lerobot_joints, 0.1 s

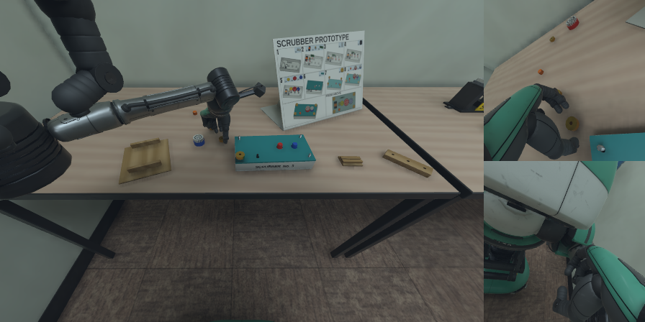R joints 139 6 -76 82 152 -95 -64, 318 106 314, -1 0 -100, -91 41 1, 10, tips 18 29 106, 17 65 108, 6 43 74, -10 40 66, -22 39 60. L joints 109 21 -90 78 52 -84 84, 696 69 30, -1 0 -100, -91 -41 1, 52, tips 15 -13 124, 24 -80 125, 6 -80 125, -10 -40 66, -22 -39 60. Torso joints 90. Base. Head 0 26. Camera 245 0 368, 69 0 -72, 0 -100 0
{"right_j1.pos": 138.8, "right_j2.pos": 6.4, "right_j3.pos": -75.5, "right_j4.pos": 82.4, "right_j5.pos": 152.5, "right_j6.pos": -94.5, "right_j7.pos": -63.6, "right_grip.pos": 10, "right_thumb_x.pos": 17.7, "right_thumb_y.pos": 29.1, "right_thumb_z.pos": 106.4, "right_index_x.pos": 17.4, "right_index_y.pos": 65.0, "right_index_z.pos": 107.9, "right_middle_x.pos": 6.5, "right_middle_y.pos": 43.1, "right_middle_z.pos": 73.8, "right_ring_x.pos": -9.7, "right_ring_y.pos": 40.2, "right_ring_z.pos": 65.7, "right_little_x.pos": -21.7, "right_little_y.pos": 38.7, "right_little_z.pos": 59.5, "left_j1.pos": 108.8, "left_j2.pos": 20.9, "left_j3.pos": -90.2, "left_j4.pos": 77.9, "left_j5.pos": 52.1, "left_j6.pos": -84.2, "left_j7.pos": 83.7, "left_grip.pos": 54, "left_thumb_x.pos": 15.0, "left_thumb_y.pos": -13.3, "left_thumb_z.pos": 124.1, "left_index_x.pos": 23.5, "left_index_y.pos": -79.9, "left_index_z.pos": 125.0, "left_middle_x.pos": 5.8, "left_middle_y.pos": -79.8, "left_middle_z.pos": 125.0, "left_ring_x.pos": -9.7, "left_ring_y.pos": -39.9, "left_ring_z.pos": 65.7, "left_little_x.pos": -21.5, "left_little_y.pos": -39.0, "left_little_z.pos": 59.7, "t1.pos": 89.7, "forward.pos": 0.0, "left.pos": 0.0, "turn_left.pos": 0.0, "pan.pos": 0.0, "tilt.pos": 25.6}

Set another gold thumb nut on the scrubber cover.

{"right_j1.pos": 138.8, "right_j2.pos": 6.3, "right_j3.pos": -75.5, "right_j4.pos": 82.4, "right_j5.pos": 152.4, "right_j6.pos": -94.5, "right_j7.pos": -63.6, "right_grip.pos": 10, "right_thumb_x.pos": 17.6, "right_thumb_y.pos": 29.5, "right_thumb_z.pos": 106.4, "right_index_x.pos": 17.3, "right_index_y.pos": 64.8, "right_index_z.pos": 107.8, "right_middle_x.pos": 6.4, "right_middle_y.pos": 43.2, "right_middle_z.pos": 73.4, "right_ring_x.pos": -10.0, "right_ring_y.pos": 40.7, "right_ring_z.pos": 65.6, "right_little_x.pos": -21.5, "right_little_y.pos": 38.7, "right_little_z.pos": 59.5, "left_j1.pos": 108.3, "left_j2.pos": 22.0, "left_j3.pos": -90.3, "left_j4.pos": 78.8, "left_j5.pos": 51.9, "left_j6.pos": -82.0, "left_j7.pos": 81.4, "left_grip.pos": 53, "left_thumb_x.pos": 15.0, "left_thumb_y.pos": -14.3, "left_thumb_z.pos": 124.1, "left_index_x.pos": 23.5, "left_index_y.pos": -78.9, "left_index_z.pos": 125.0, "left_middle_x.pos": 5.8, "left_middle_y.pos": -79.8, "left_middle_z.pos": 124.9, "left_ring_x.pos": -9.8, "left_ring_y.pos": -39.8, "left_ring_z.pos": 65.7, "left_little_x.pos": -20.6, "left_little_y.pos": -39.2, "left_little_z.pos": 59.5, "t1.pos": 89.7, "forward.pos": -0.1, "left.pos": 0.0, "turn_left.pos": 0.0, "pan.pos": 0.0, "tilt.pos": 25.7}
